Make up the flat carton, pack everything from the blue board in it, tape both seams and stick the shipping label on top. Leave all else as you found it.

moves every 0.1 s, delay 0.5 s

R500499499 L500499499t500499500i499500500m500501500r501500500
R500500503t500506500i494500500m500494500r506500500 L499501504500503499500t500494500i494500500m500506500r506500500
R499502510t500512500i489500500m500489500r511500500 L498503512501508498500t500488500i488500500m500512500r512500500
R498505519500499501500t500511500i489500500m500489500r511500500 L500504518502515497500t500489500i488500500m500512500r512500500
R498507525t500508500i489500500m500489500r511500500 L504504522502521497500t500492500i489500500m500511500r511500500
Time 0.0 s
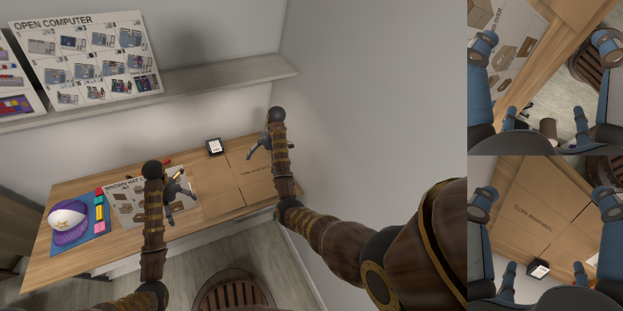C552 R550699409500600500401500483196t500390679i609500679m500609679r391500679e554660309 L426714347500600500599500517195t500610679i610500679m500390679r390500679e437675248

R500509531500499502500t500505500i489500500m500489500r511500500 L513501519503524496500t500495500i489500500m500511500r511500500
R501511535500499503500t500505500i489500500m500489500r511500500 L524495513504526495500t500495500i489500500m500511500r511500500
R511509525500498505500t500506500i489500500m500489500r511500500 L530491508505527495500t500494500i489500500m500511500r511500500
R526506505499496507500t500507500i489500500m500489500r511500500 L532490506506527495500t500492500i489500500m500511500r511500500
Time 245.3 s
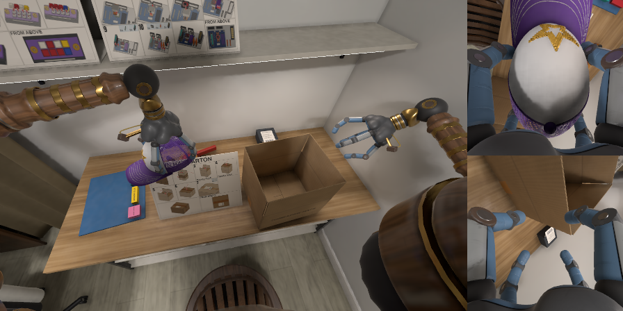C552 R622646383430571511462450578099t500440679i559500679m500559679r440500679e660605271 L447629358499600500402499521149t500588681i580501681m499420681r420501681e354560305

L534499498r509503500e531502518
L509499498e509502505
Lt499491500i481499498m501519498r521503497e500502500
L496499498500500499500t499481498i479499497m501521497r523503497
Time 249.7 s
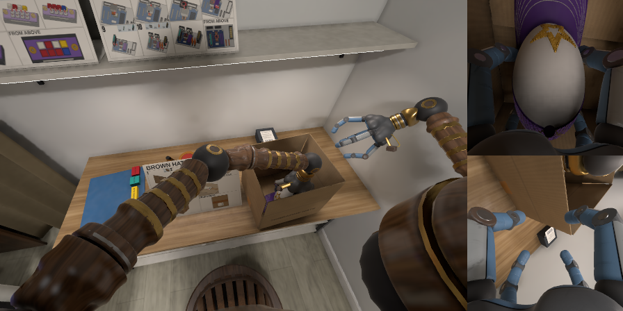C552 R621646382430571511462450578099t500440679i559500679m500559679r440500679e659605270 L577713353499600500408499540135t500581679i574503679m499427679r427503679e483604326

L498498498
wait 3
Lt500505501i509500500m500491500r491500500
Lt500506500
Lt500508500i509500500m500491500r491500500
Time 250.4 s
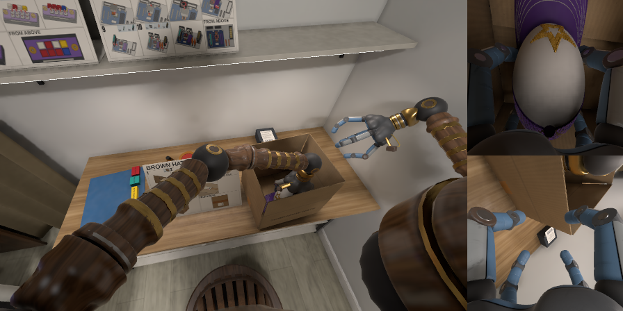C552 R621646382430571511462450578099t500440679i559500679m500559679r440500679e659605270 L577713353500600500408499540135t500581679i574503679m499427679r427503679e483604326

Lt500506500i509500499m500491499r491499499
Lt500504500i508500499
Lt500503500i507500499m500495500r495500500
Lt500502501i503500501
Lt500500501i501500501m500498501r498500501
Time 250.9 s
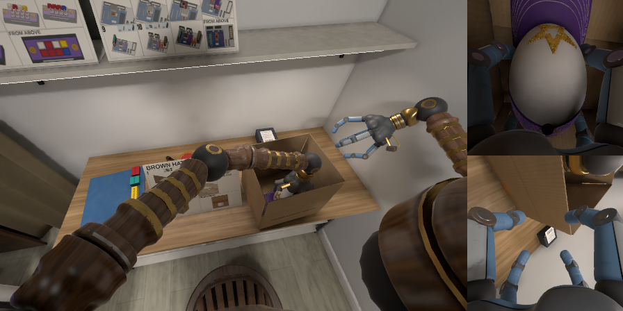C552 R621646382430571511462450578099t500440679i559500679m500559679r440500679e659605270 L577713353500600500408499540147t500586680i581503679m499420680r420503679e483604326

Lt500499502i501500501m500498501r498500501
Lt500500501m500497500r498500500
Lt500501501i499501501m500497500r497500500
Lt500504499m500497500r497500500
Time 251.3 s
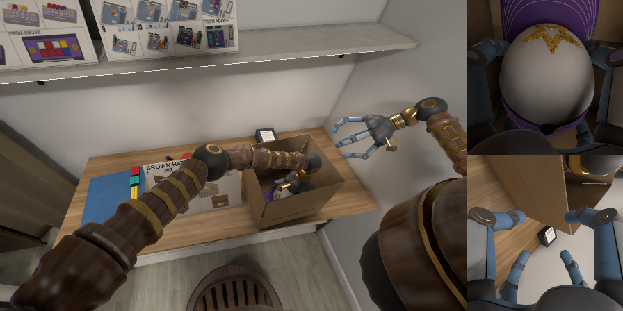C552 R621646382430571511462450578099t500440679i559500679m500559679r440500679e659605270 L577713353499600500408499540161t500593680i590502678m499412679r412503679e483604326

L499498499t500507498i498502501m500497500
L499488499t500509497i498502501m500497500r497500500
L499476499t500505499i499501501m500497500
L499463499i500499501m500497500r498500500e495481509
L499454499t500500501i504498500m500497500r498499500e494476510
L499451499t500501500i506497499m500496499r497498500e495476509
L499453499499500500500t500502500i507498499m500496500r497498500e497477508
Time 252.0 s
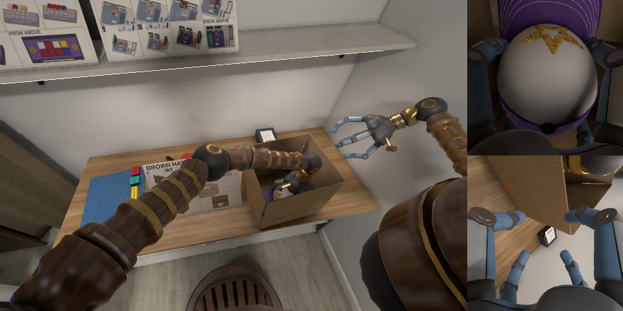C552 R621646382430571511462450578099t500440679i559500679m500559679r440500679e659605270 L577713353499600500408499540172t500598680i593503680m499407680r407503680e483604326

L500461499t500503500i506498499m500496500r496498500e500481505
L499472499t500502500i505499500m501497500r496499500e502486503
L499486498i504499499m501496499r496499499e504494500
L499495499i504500499r496500499
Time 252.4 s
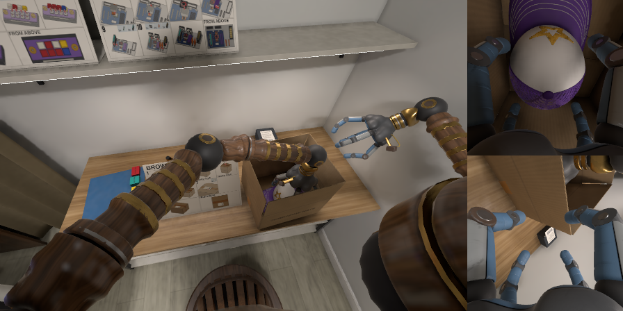C552 R621646382430571511462450578099t500440679i559500679m500559679r440500679e659605270 L577698353500600501408500540181t500604679i593503681m499403680r404503680e479596331

Lt500499500
Lt500498500i502500500m500499500
L499497498t500495500i497500500m500503500r503500500
L499487498t500490500i491500500m500509500r509500500
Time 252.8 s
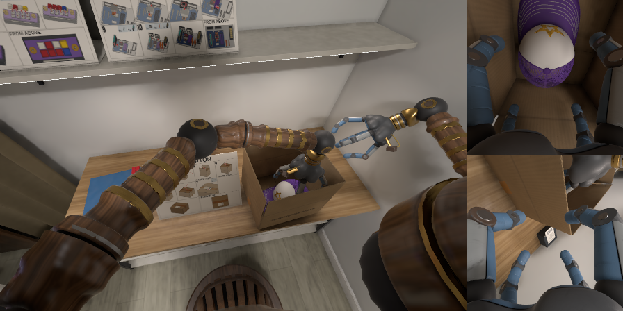C552 R621646382430571511462450578099t500440679i559500679m500559679r440500679e659605270 L577681353500600500408500540189t500607679i601500680m500398680r400500680e476587334

L499474498t500488500i488500500m500512500r512500500
L499458499i489500500m500511500r512500500e501478504
L499445499t500494500i489500500m500511500r512500500e501472504
L498438499t500496500i488500500m500512500r512500500e500468504
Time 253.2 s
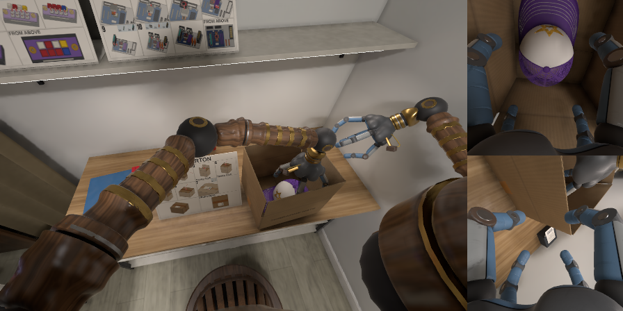C552 R621646382430571511462450578099t500440679i559500679m500559679r440500679e659605270 L577680353500600500408500540191t500605679i605500679m500395679r396500679e476586334

L495436499t500495500i489500500m500512500r512500500e498468503
L479443499t500493500i488500500m500512500r512500500e483473507
L461453500499499500500t500492500i488500500m500512500r512500500e466476511
L444474500499498501500t500491500i488500500m500512500r512500500e451489511
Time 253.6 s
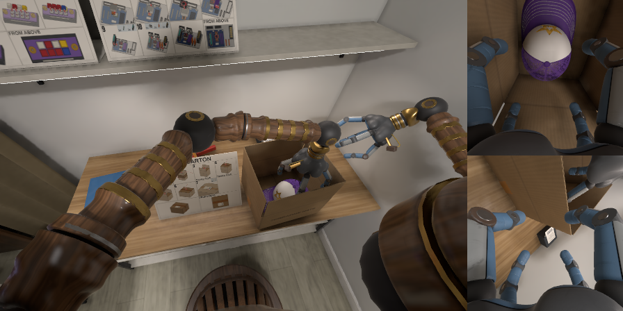C552 R621646382430571511462450578099t500440679i559500679m500559679r440500679e659605270 L577669353500600500408500540166t500593679i592500679m500407679r408500679e475580336

L435487501499497501500t500491500i488500500m500512500r512500500e443495509
L432498500t500491500i488500500m500512500r512500500e439500505
L432499500499498501500t500491500i488500500m500512500r512500500e439500502
L433499500499497501500t500489500i488500500m500512500r512500500e439500497
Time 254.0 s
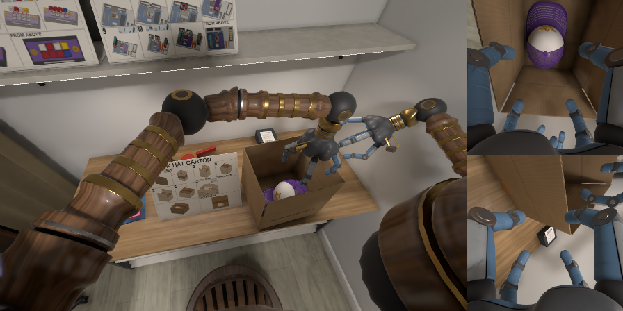C552 R621646382430571511462450578099t500440679i559500679m500559679r440500679e659605270 L573643353500600501408500540144t500586679i578500679m500422679r423500679e468567339

L433498500t500488500i488500500m500512500r512500500e441500494
L432499500499498501500t500488500i494500500m500505500r505500500e440500489
L432498500499497501500t500487500i494500500m500505500r504500500e442497486
L432499500499497501500t500487500e442499482
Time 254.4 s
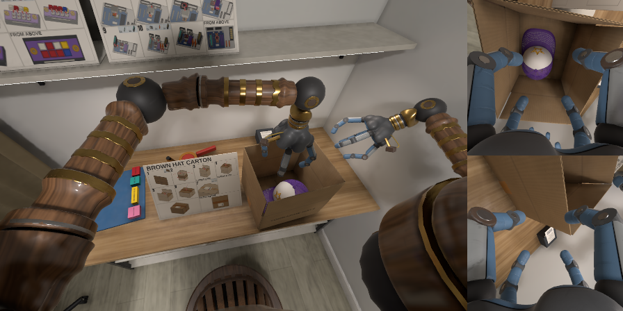C552 R621646382430571511462450578099t500440679i559500679m500559679r440500679e659605270 L547636354501600501407500537118t500574679i563500679m500437679r438500679e442563343

L432497501t500494498i488500497m500512497r511500497e442500478
L432500500499498501500t500498500i499500500m500502500r501500500e445502475
L433499500499497501500t500498500e446498471
L433499500499497501500e449498468
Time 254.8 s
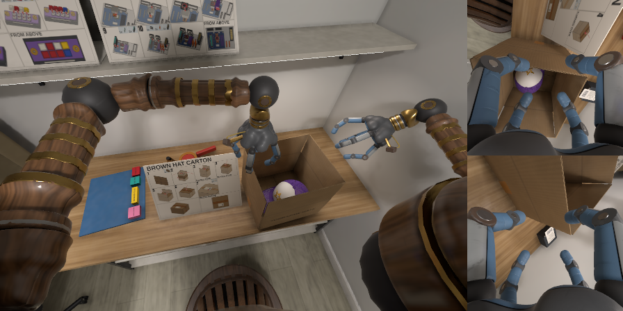C552 R621646382430571511462450578099t500440679i559500679m500559679r440500679e660605270 L518635355501600501406500534090t500559679i550500679m500450679r451500679e414562341

L433499500499497501500e451500465
L433502500500496501500e453502462
L433507500500494501500e456504460
L434513499499491501500e461508460
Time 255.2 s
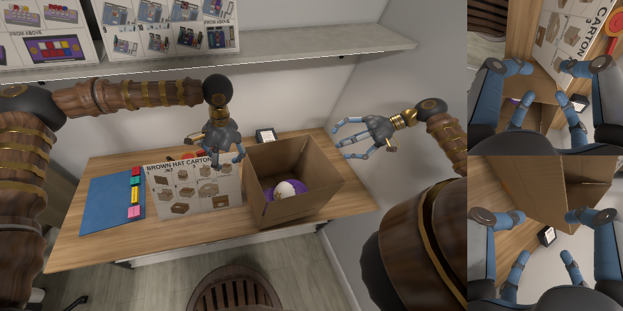C552 R622647382430571511462450578099t500440679i559500679m500559679r440500679e660605270 L489635356501600501405500530072t500549678i542500678m500457678r458500677e387562331

L435517500500488501500e465508460
L436519500500487501500e470508461
Re499502504 L437519500500487501500e474510461
L437520500500487500500e478511463
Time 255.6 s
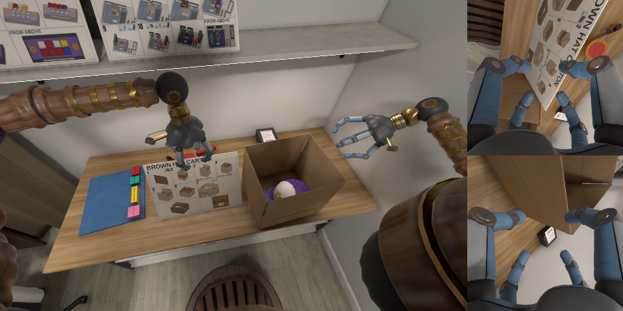C552 R622646382430571511462450578099t500440679i559500679m500559679r440500679e660605270 L459635357500600501403500525073t500546679i546500679m500454679r454500679e363561314

Re500496503 L437520500500487500500e480509463
L436520499500487501500e484511466
L437520499500487501500e487510469
L438523500501486501500e489511471
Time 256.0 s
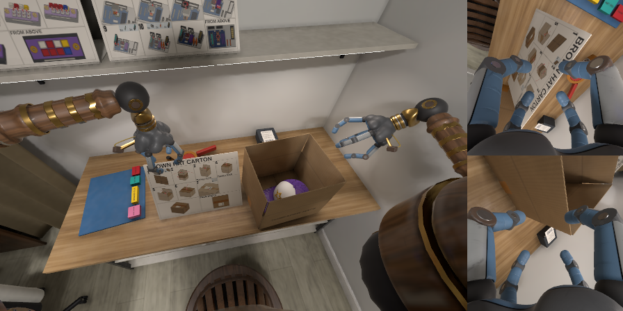C552 R622646383430571511462450578099t500440679i559500679m500559679r440500679e660605271 L431641358500600500400500509073t500546679i546500679m500454679r454500679e347564296

L440526500501483501500e492514475
L451535500500478501500e496520483
L465545499500473501500e500527490
L480551499501470501500e504532497
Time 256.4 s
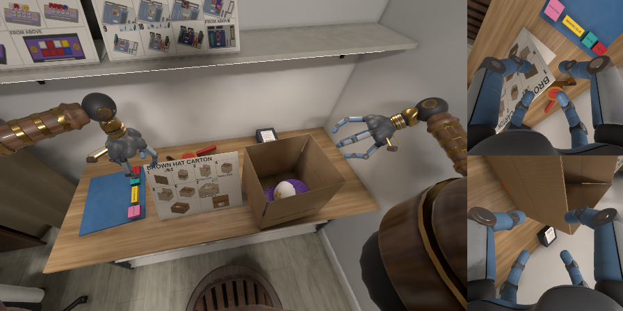C552 R622646383430571511462450578099t500440679i559500679m500559679r440500679e661605271 L403651359501600500401500489073t500546679i546500679m500454679r454500679e337570278

L492552499501470501500e507535501
L498550499501471501500e508534501
L499545500501474501500
L500534499501480501500
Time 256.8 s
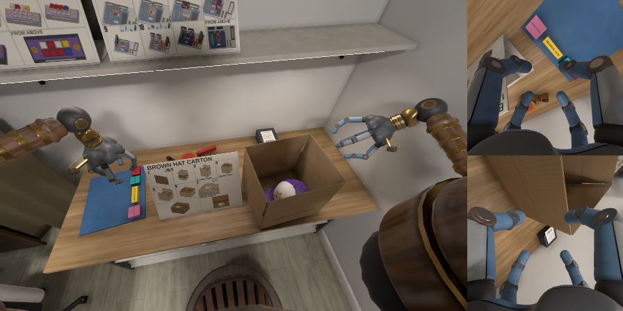C552 R622646383430571511462450578099t500440679i559500679m500559679r440500679e661605271 L378664360501600499407500463073t500546679i546500679m500454679r454500679e333577267

L500523499501486501500
L500512499501493500500
L501503499500498500500
L500499499
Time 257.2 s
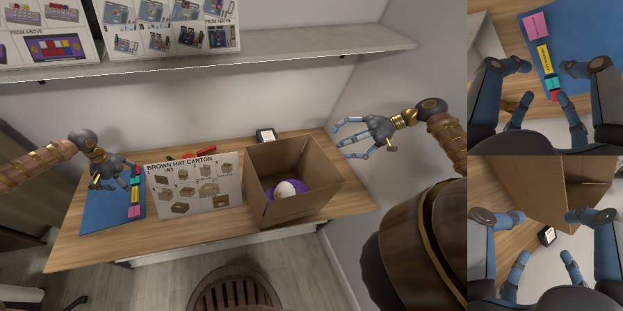C552 R622646383430571511462450578099t500440679i559500679m500559679r440500679e661605271 L372687360501600499433500426073t500546679i546500679m500454679r454500679e335591265

hold
hold
hold
Le499493504
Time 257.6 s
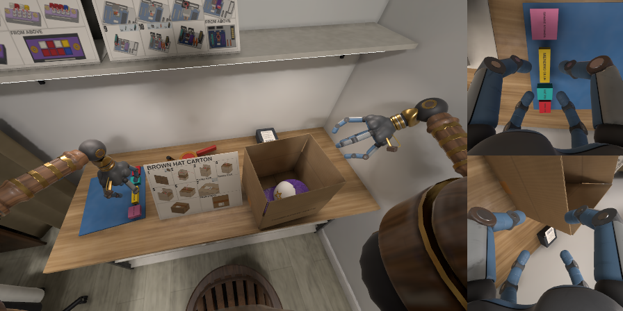C552 R622646383430571511462450578099t500440679i559500679m500559679r440500679e661605271 L372698360500600500452500412073t500546679i546500679m500454679r454500679e338600265

Le497483508
Le497477512
Le497475512
Le498476512
Le500484510
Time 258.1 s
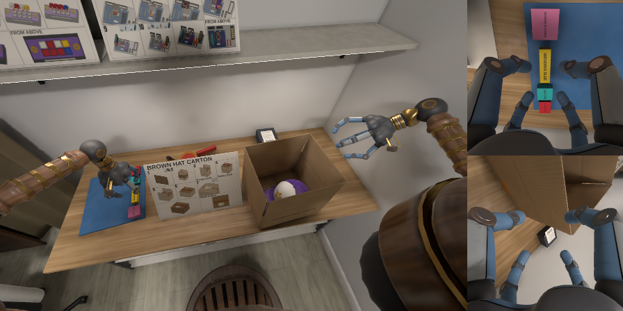C552 R622646383430571511462450578099t500440679i559500679m500559679r440500679e661605271 L372698360500600500452500412073t500546679i546500679m500454679r454500679e338600265

hold
hold
hold
hold
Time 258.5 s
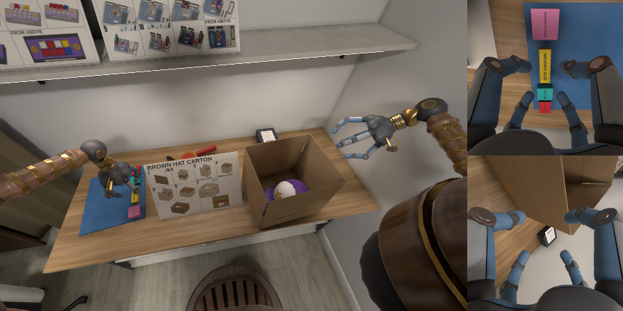C552 R622646383430571511462450578099t500440679i559500679m500559679r440500679e661605271 L372698360500600500452500412073t500546679i546500679m500454679r454500679e336590269

L499510499
L499520499
L499525500e506514507
L499525500
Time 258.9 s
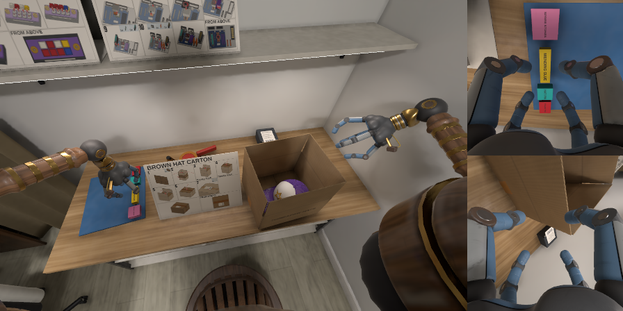C552 R622646383430571511462450578099t500440679i559500679m500559679r440500679e661605271 L372698360500600500452500412073t500546679i546500679m500454679r454500679e336586271

L499524499
L499521499
L500519499
L500516499
